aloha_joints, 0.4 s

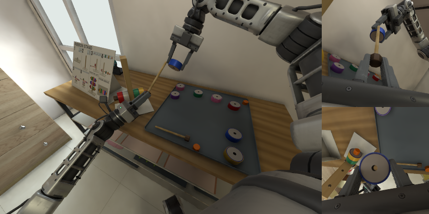R joints 113 50 -97 74 -63 91 70, 520 -272 247, 10 33 -94, -67 -67 -31, 56. L joints 32 13 -48 90 -37 27 -79, 471 -116 160, 26 -90 35, -91 -12 39, 22. Torso joints 335. Base. Head -23 42. Camera 117 -33 415, 69 -29 -67, -39 -92 0
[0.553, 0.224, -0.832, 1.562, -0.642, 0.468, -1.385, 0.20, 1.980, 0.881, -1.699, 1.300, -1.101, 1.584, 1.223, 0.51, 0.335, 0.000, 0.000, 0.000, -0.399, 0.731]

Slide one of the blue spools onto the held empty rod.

[0.553, 0.224, -0.832, 1.562, -0.642, 0.469, -1.385, 0.00, 1.947, 0.764, -1.628, 1.061, -0.966, 1.670, 1.095, 0.42, 0.335, 0.000, 0.000, 0.000, -0.400, 0.731]
